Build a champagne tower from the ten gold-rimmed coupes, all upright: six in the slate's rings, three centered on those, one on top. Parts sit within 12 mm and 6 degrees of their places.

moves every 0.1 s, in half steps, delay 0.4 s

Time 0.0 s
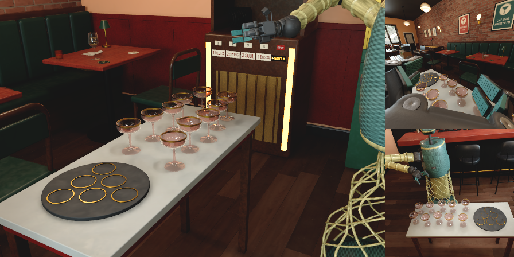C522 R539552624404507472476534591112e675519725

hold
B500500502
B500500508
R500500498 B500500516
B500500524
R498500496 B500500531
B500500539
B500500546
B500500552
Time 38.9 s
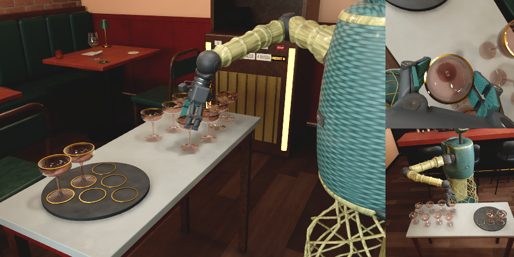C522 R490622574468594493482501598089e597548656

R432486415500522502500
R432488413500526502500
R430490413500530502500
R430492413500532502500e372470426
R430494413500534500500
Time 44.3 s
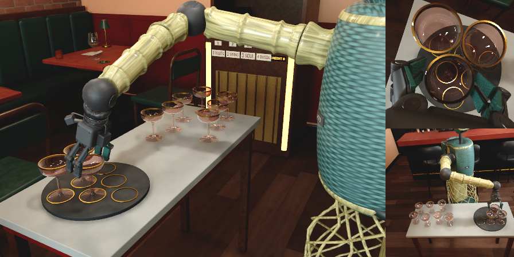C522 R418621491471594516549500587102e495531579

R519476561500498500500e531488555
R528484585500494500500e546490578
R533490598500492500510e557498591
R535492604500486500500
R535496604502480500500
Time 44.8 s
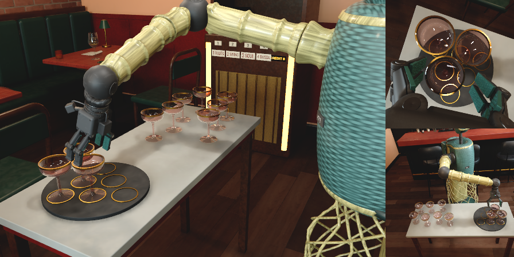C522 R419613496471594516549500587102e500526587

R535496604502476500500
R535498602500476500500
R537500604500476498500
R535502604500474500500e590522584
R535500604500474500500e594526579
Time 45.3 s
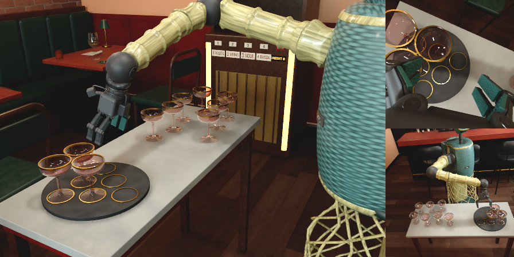C522 R428611523468594513537500593112e518526612

R537502604502474500500e594528571
R535502602502474500500
R535506602500474500500
R535506602500476500500
R535508602500478500500
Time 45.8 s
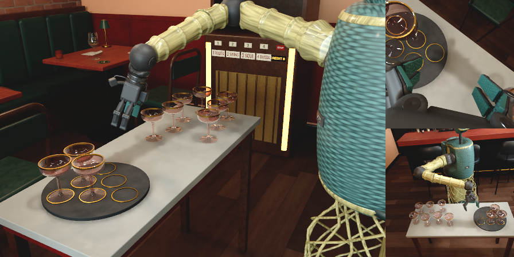C522 R439611555466594504510500599112e543532635

R535510602500482500500
R535514600502488500500
R533518588502494500500
R526522573
R514522547500500500500
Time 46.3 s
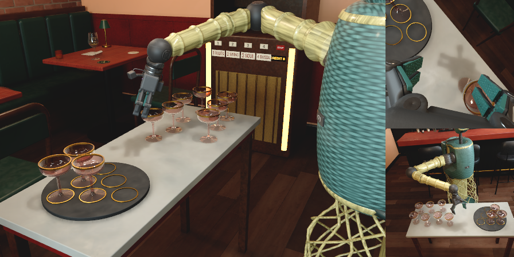C522 R448613581465594496489500599112e570539649

R507520526
R502512508
R502504500
hold
hold
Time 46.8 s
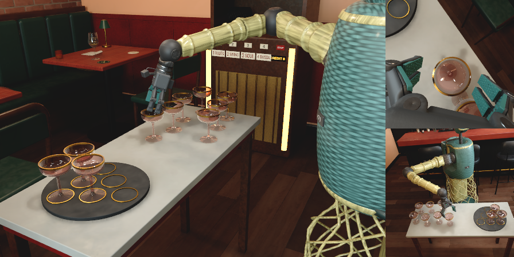C522 R454618600465594494485500599112e582544653

hold
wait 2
R500496498
hold
hold
R500500498
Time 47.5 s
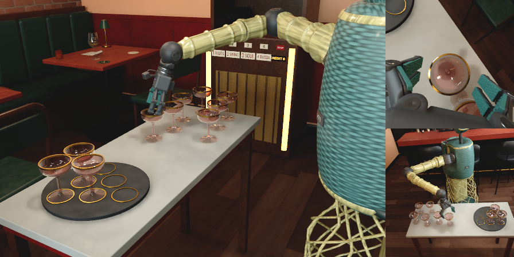C522 R455619601465594495485500599112e583544653

hold
R500502498
R498506498
R498508500
R498510500500500500495
R498510498e498508500
R498510496
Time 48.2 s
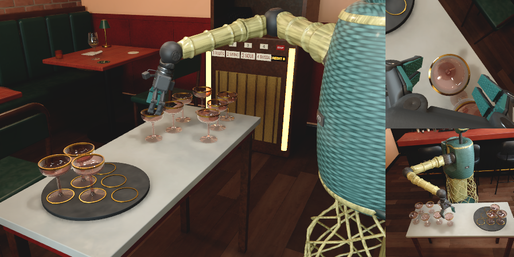C522 R454620601465594495485500599112e582544653

R498510498500500500492
R498510498
R498510498
R498510498
R498506498
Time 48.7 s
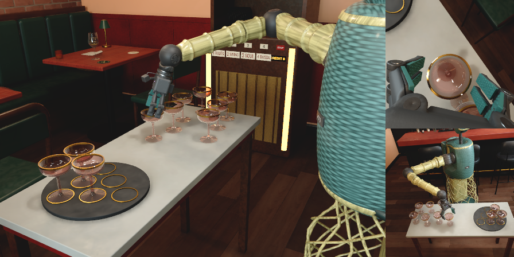C522 R454623601465594495485500599104e581545653

R500502500
hold
R500500498500500500487
R500498498
hold
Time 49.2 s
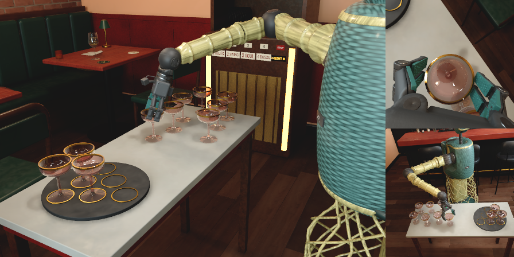C522 R453625601465594495485500599099e580545652

hold
hold
R500498498502500500494
hold
hold
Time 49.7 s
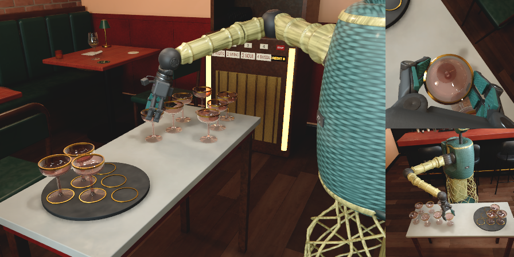C522 R453625601466594495485500599089e580545652

hold
R502488500
R500476496
R497468484
R492468466
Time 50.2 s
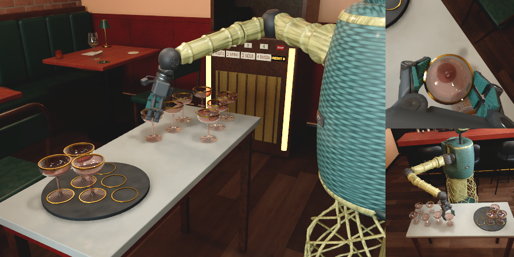C522 R453625601466594495485500599089e580545652

R487472441500496500500
R480478419500494500500
R475482405500490500500
R475486397500486500500e433486475
R477488395498482500500e435484473
